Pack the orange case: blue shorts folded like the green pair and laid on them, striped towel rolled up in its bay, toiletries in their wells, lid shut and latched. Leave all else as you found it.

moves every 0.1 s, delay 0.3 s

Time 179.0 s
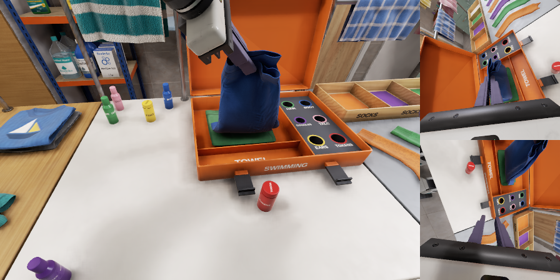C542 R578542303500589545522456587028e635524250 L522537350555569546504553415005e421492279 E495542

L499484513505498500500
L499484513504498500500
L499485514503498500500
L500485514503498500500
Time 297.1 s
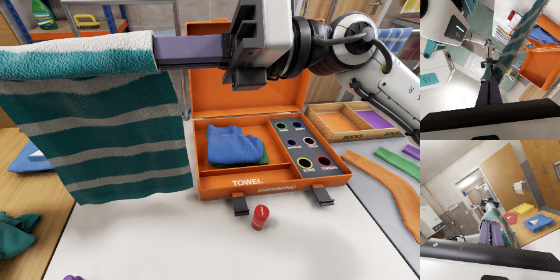C542 R475519308401501489492564577003e603555293 L434519303599500511491564576003e390580259 E495542

hold
hold
hold
hold
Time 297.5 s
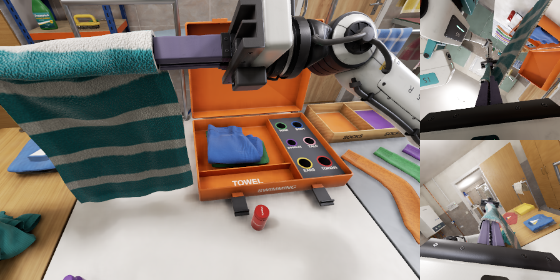C542 R474519308401501489492564576003e603555293 L434519303599500511491564576003e390580259 E495542

hold
hold
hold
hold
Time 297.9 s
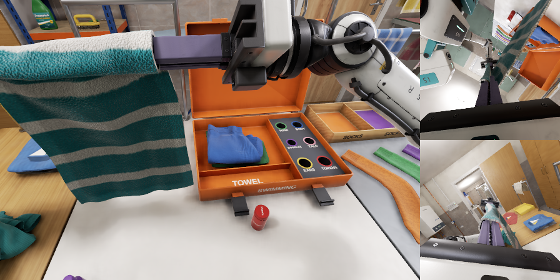C542 R474519308401501489492564576003e603555293 L434519303599500511491564576003e390580259 E495542

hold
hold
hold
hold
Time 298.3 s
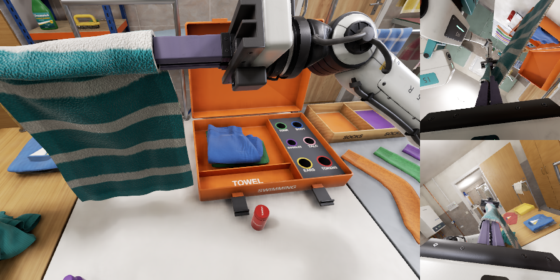C542 R474519308401501489492564576003e603555293 L434519303599500511491564576003e390580259 E495542

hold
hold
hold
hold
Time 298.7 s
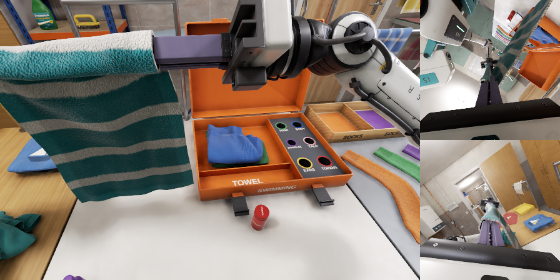C542 R474519308401501489492564576003e603555293 L434519303599500511491564576003e390580259 E495542

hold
R499503498508500501500 L500503498508500500500e500503498
R499506496516500502500 L499506496516500501500e498505492
R499506495518500502500 L498506495518500502500e499505493
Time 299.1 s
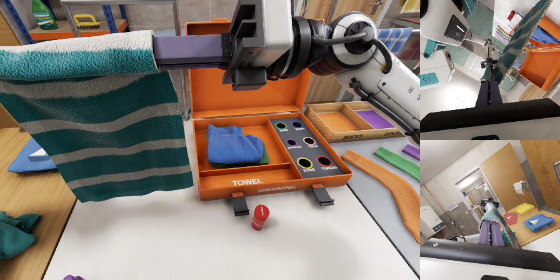C542 R474519308401501489492564576003e603555293 L434519303599500511491564576003e390580259 E495542

R499506495518500502500 L498506495518500502500e503505497
R499507496519500502500 L499507495518500502500e500505494
R499507496519499502500 L499507495518500503500e499505493
R499506495518499502500 L499507495519500503500e500504494
